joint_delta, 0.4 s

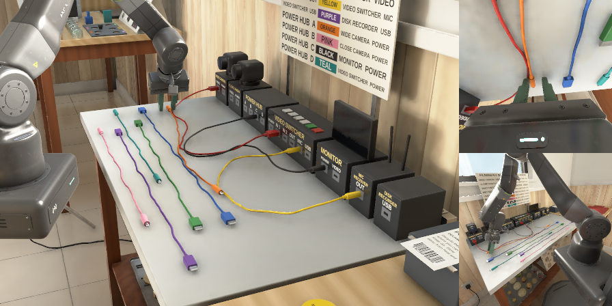R joints -58 50 82 37 36 -78, 340 500 19, -14 43 -89, -95 -31 0, 27. Torso joints 430. Camera 549 -1052 534, -1 92 -40, 100 1 0

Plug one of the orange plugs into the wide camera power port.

R500501500499501501473
